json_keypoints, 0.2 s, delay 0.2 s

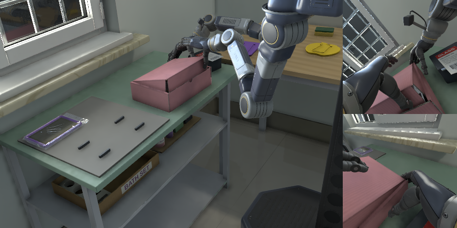R 657 -94 71, -23 60 -76, 93 36 0, 96, tips 15 -12 123, 21 108 123, 4 107 125, -13 107 121, -28 103 103. L 561 -42 138, 53 -4 -85, -85 7 -53, 96, tips 16 21 118, 21 -116 117, 4 -118 118, -12 -114 117, -28 -111 97. Base. Camera -271 1224 747, 53 -68 -51, -82 -57 -7
{"right": {"points": [685.1, -166.5, 162.2, 603.2, -115.0, 70.5, 711.5, -73.3, 70.7], "thumb": [14.8, -11.8, 123.1], "index": [21.3, 107.5, 123.5], "middle": [3.5, 106.7, 125.3], "ring": [-12.8, 106.7, 121.4], "little": [-27.9, 103.3, 102.8]}, "left": {"points": [497.5, -37.4, 239.8, 511.3, -38.1, 107.2, 609.7, -45.7, 168.3], "thumb": [15.7, 21.4, 117.7], "index": [20.8, -116.3, 116.7], "middle": [4.4, -117.6, 117.8], "ring": [-12.2, -113.8, 117.3], "little": [-28.2, -111.1, 96.8]}, "base": [0.0, 0.0, 0.000]}

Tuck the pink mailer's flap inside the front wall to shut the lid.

{"right": {"points": [683.7, -166.0, 161.3, 601.8, -114.9, 69.6, 709.5, -72.8, 69.7], "thumb": [14.9, -11.3, 123.6], "index": [22.2, 106.9, 122.9], "middle": [3.6, 106.9, 125.3], "ring": [-12.7, 106.3, 121.9], "little": [-28.1, 104.5, 101.8]}, "left": {"points": [509.0, -37.8, 236.8, 504.9, -37.5, 103.6, 610.5, -45.5, 150.8], "thumb": [14.7, 21.3, 117.8], "index": [20.8, -118.3, 116.7], "middle": [4.4, -118.6, 117.8], "ring": [-12.2, -117.8, 114.3], "little": [-28.2, -114.0, 94.9]}, "base": [0.1, 0.1, 0.000]}
